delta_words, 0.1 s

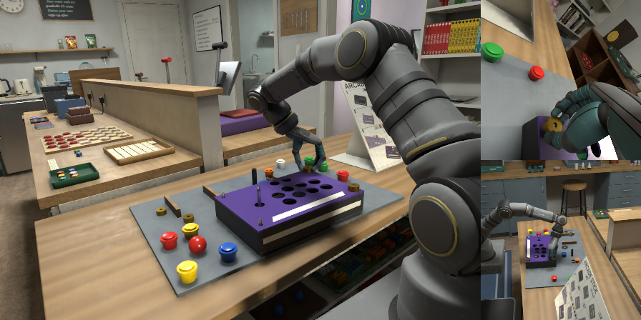R 158 277 752, 0 100 1, 99 0 -14, 18, tips 11 23 104, 20 54 105, 5 54 105. Base. Camera 358, -2 31 95, 100 6 0

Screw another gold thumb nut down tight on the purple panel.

R right 0 tipnear 1 cw 10 close 1t500498500i500500500 B500500500
